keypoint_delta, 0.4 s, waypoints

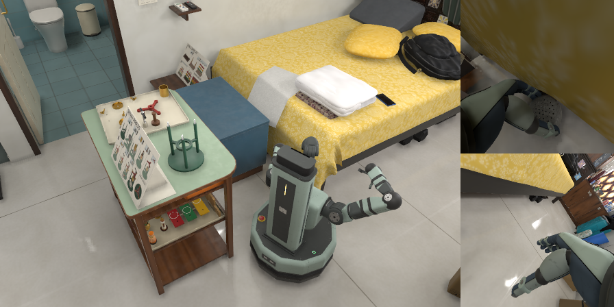R 853 1588 1466, 0 100 1, 76 -1 65, 81, tips 13 -10 103, 18 89 104, 3 90 105, -11 90 102. L 381 2016 1985, 39 92 6, 19 -1 -98, 60, tips 13 2 104, 20 -70 105, 6 -71 105, -8 -35 48. Base. Camera 2032, -1 67 74, 100 2 0

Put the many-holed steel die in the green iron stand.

R500500500500500500500500500 L485500486497500515502499487t500489501i500506500m500504499r500499499 B500500500
